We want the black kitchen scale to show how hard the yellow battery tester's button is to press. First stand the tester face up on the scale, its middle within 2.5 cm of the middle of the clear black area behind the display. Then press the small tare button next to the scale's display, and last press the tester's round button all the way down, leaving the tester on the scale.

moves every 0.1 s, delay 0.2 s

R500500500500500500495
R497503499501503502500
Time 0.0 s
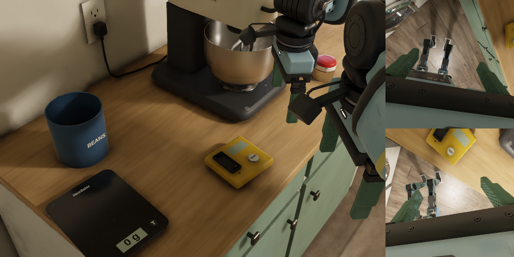C540 R543632428499600500490500600110e601591478 L549609353499600500490500600110e563578282

R492507497502507505489
R485513494503513508500
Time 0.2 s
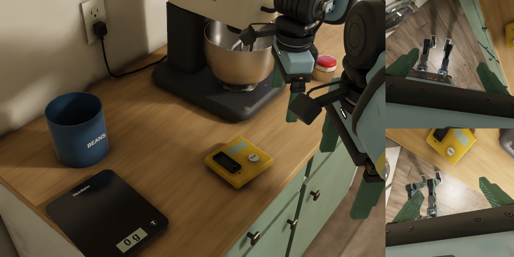C540 R543632428499600500491499600105e601591478 L549609353499600500490500600110e563578282

R480519492505518511490
R478522491506521514500
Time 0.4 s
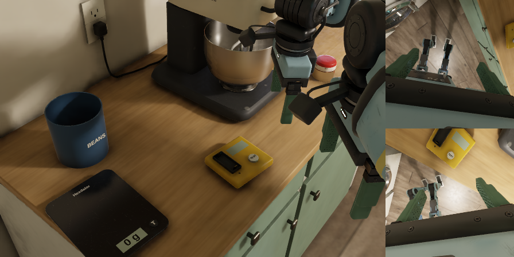C540 R541634427494600503498497600094e600590477 L549609353499600500490500600110e563578282

R478522491505522515489
R478523493505522515500
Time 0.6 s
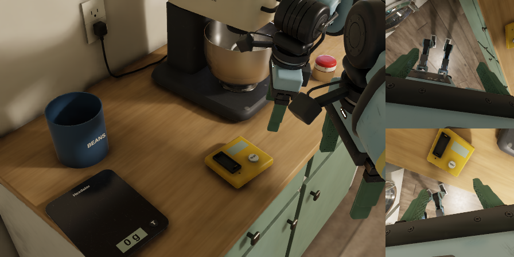C540 R536638425486599508513494599084e599587475 L549609353499600500490500600110e563578282

R479524494505522514490
R482525494505522514500
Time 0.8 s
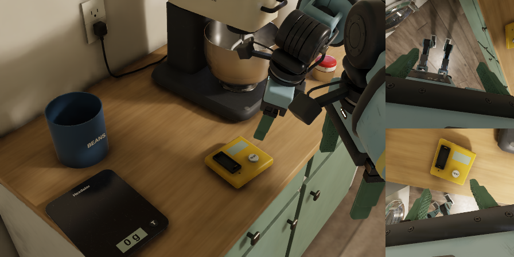C540 R531643423477596515530492595073e597583472 L549609353499600500490500600110e563578282

R484526495506522514493e469487475
R487525496505520513500e465499481
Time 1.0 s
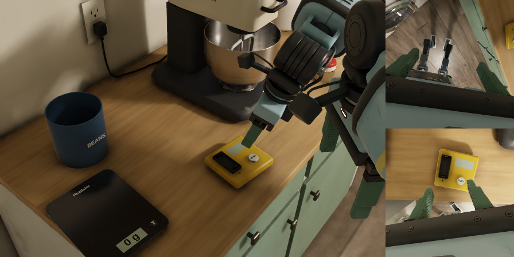C540 R527648422471593523546493589063e593578467 L549609353499600500490500600110e563578282

R491522498504517512497e468505487
R494517500503513509500e475507490
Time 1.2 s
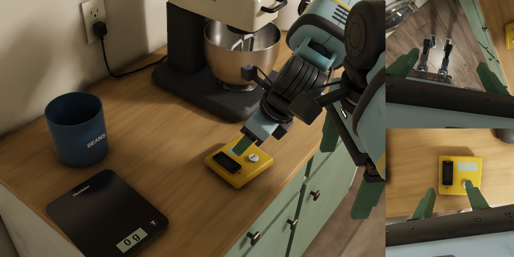C540 R524654421466588532560494580056e587575461 L549609353499600500490500600110e563578282

R497513500502510507500e481506493
R499508500501506504500e488505496
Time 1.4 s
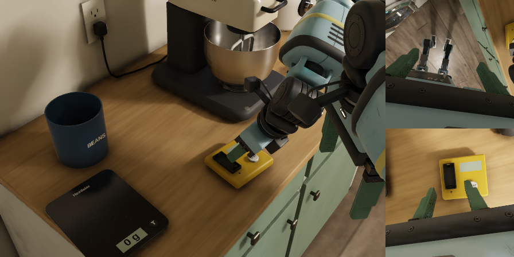C540 R522659421463584539569498572053e580576458 L549609353499600500490500600110e563578282

Re496502498
R500500500
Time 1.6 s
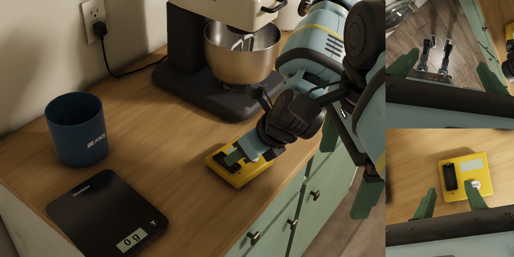C540 R521661420462582542574500567053e575577456 L549609353499600500490500600110e563578282

R500499500500500500500
hold
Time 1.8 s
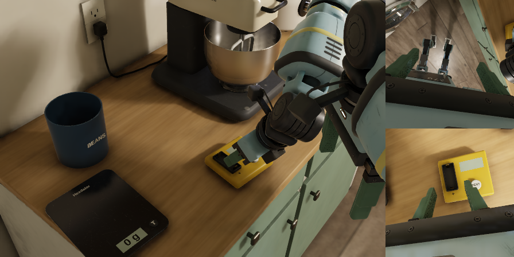C540 R521661420462582543574500567053e574578456 L549609353499600500490500600110e563578281

R497507503e494510506
R492517509501501500500e488521512
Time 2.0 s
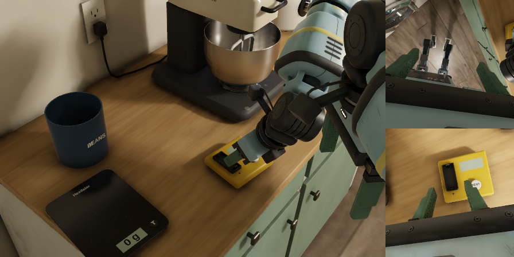C540 R521661420462582543574500567053e574577455 L549609353499600500490500600110e563578282

R490521512e489521510
R491520511
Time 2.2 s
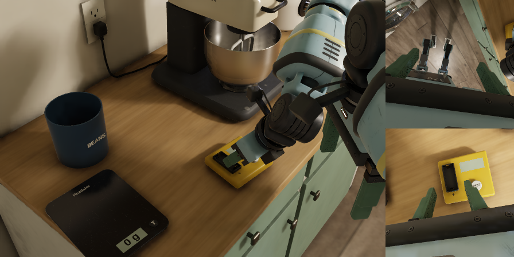C540 R520663421462582543575500567053e573579456 L549608353499600500490500600110e563578282

R494514507
R496510505
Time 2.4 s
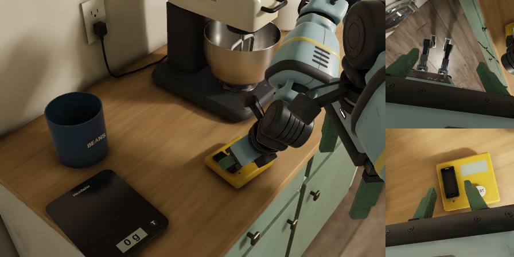C540 R518668424462582544575499566053e571584459 L549609353499600500490500600110e563579282

R497507504
hold
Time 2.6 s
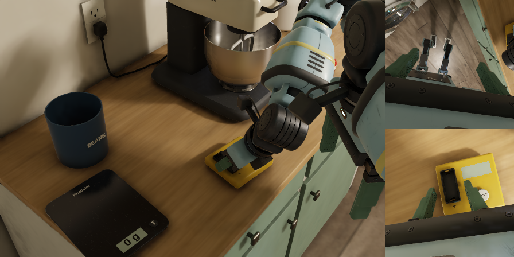C540 R517671425462582544575500566053e569586459 L549609353499600500490500600110e563579282

hold
R501499499500500500460
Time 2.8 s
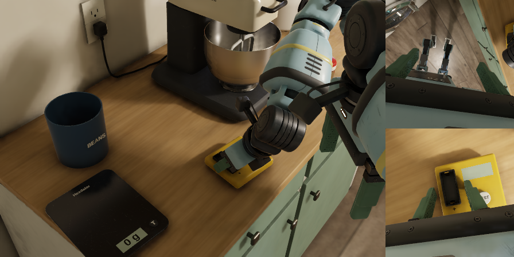C540 R516672426462582544575500566053e569587459 L549609353499600500490500600110e563579282

R500500499500500500460
R500500500500500500460
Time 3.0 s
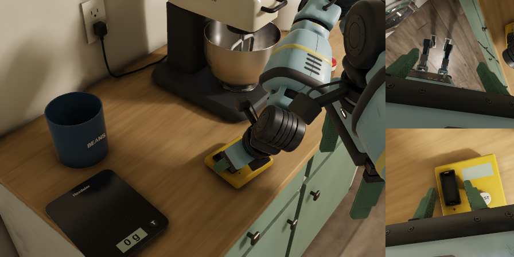C540 R516672426462582544575500566053e569587459 L549609353499600500490500600110e563579282

R500500500500500500465
hold
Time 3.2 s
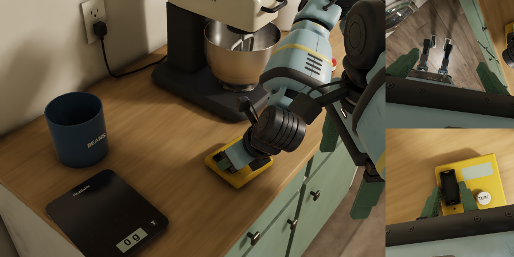C540 R516672426462582544575499566030e569587459 L549609353499600500490500600110e563579282

hold
R500490500
R498480499500499500500
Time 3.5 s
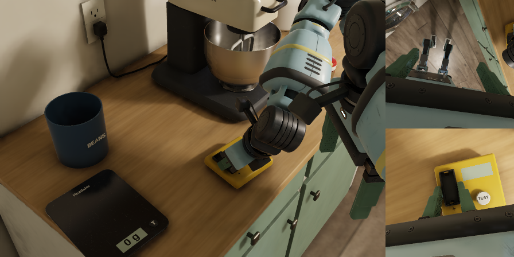C540 R516672426462582544575499566030e569587459 L549609353499600500490500600110e563579282

R490471494500492500500
R481469489500485500500
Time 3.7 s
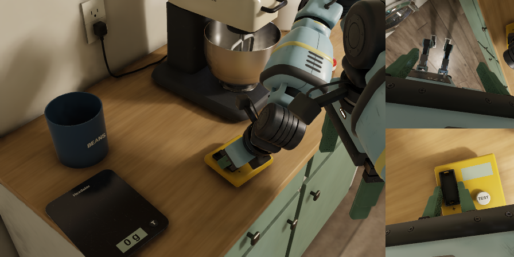C540 R516669426462582543575500566030e570586460 L549609353499600500490500600110e563579282

R469479483500482500500
R461491478500482500500
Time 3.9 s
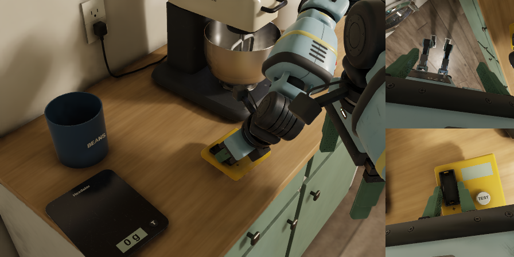C540 R514663424459582540570500572030e572584460 L549609353499600500490500600110e563579282

R458499476500482500500e480504488
R458500475500481501500e478514493
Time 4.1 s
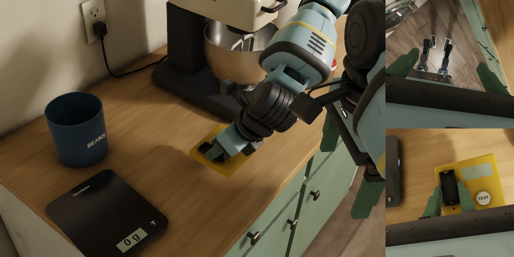C540 R506659420454582534559500581030e573583460 L549609353499600500490500600110e563579282

R458500476500481501500e478515493
R458500476500482500500e479513490
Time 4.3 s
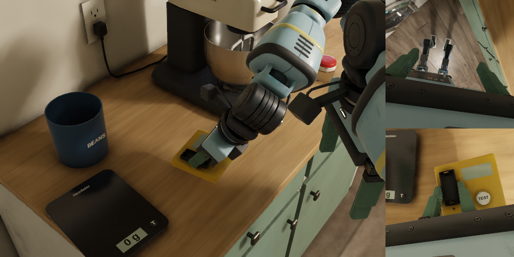C540 R497659415450582528548500588030e569584457 L549609353499600500490500600110e563578282

R458499474500482500500e478516490
R459500474500481501500e479517490
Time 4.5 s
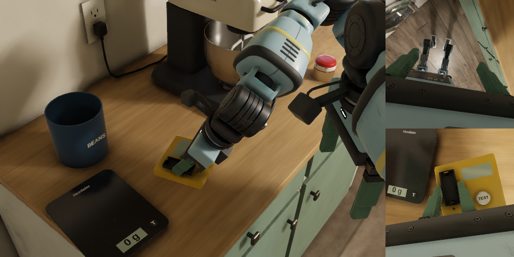C540 R488659410446582520535500594030e564587456 L549609353499600500490500600110e563578282

R459500475500481501500e479518489
R460500476500482501500e478521488
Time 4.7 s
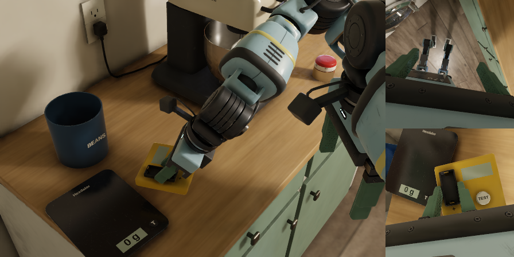C540 R479659404444582513522500598030e559590453 L549609353499600500490500600110e563579282

R460502476500482500500e478519484
R461504476500482500500e478521482
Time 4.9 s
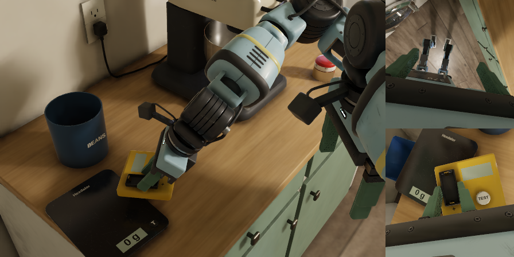C540 R471659399443582505508500600030e555594451 L549609353499600500490500600110e563578282

R466508479500484501500e480525485
R474512484500487501500
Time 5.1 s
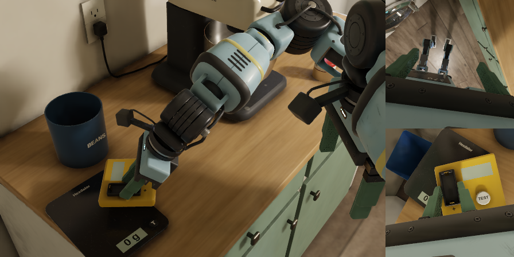C540 R462660393443582497495500600030e550598447 L549609353499600500490500600110e563578282

R482512488500490501500
R488509491500493501500
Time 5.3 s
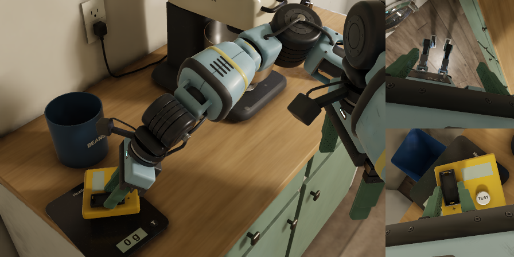C540 R455662389443582491483500599030e546604444 L549609353499600500490500600110e563579282

R495505496500496500500
R499501499
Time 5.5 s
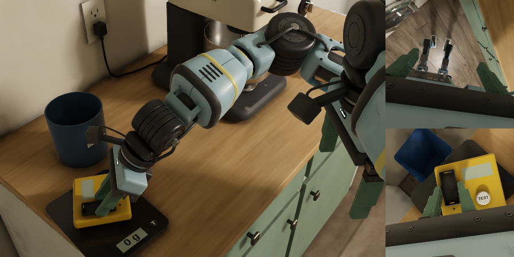C540 R452664387444582487477500597030e543607441 L549609353499600500490500600110e563579282

hold
hold
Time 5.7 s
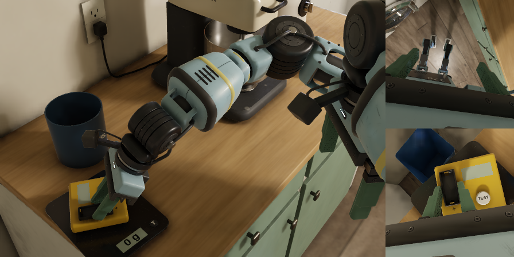C540 R451665386444582485474500597030e542608440 L549609353499600500490500600110e563579282

R500500500
R500502500
R500504500
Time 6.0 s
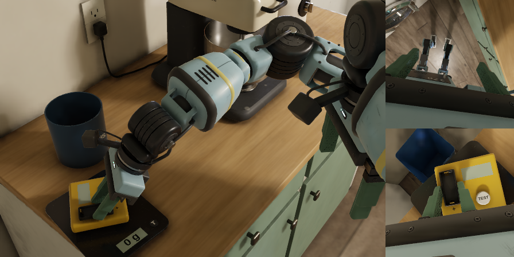C540 R451665386444582485474500597030e542608440 L549609353499600500490500600110e563579282

R501504500
R501503500
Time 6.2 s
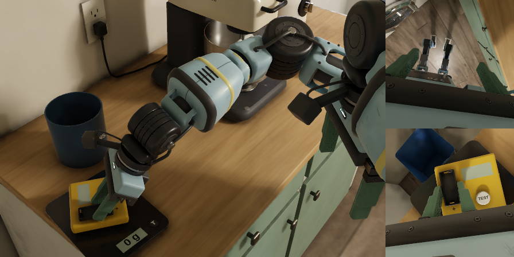C540 R451666386444582485474500597030e542609440 L549609353499600500490500600110e563579282

R500503500
R500504500
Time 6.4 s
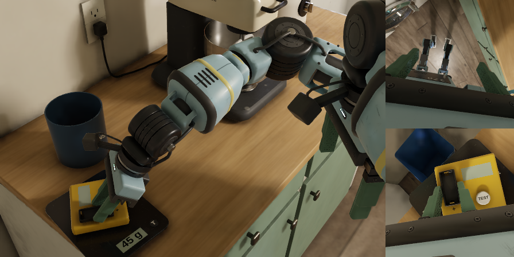C540 R451667386444582485474500597030e542609440 L549609353499600500490500600110e563579282

R500499500
R500498501499500500500
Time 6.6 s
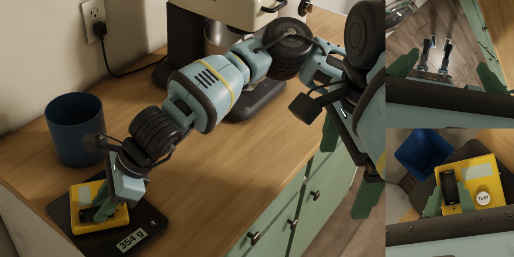C540 R451667386444582486474499597030e542609440 L549609353499600500490500600110e563579282

hold
hold
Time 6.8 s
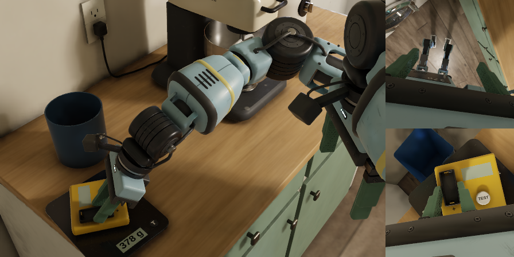C540 R451667386444582486474499597030e542609440 L549609353499600500490500600110e563579282

hold
hold
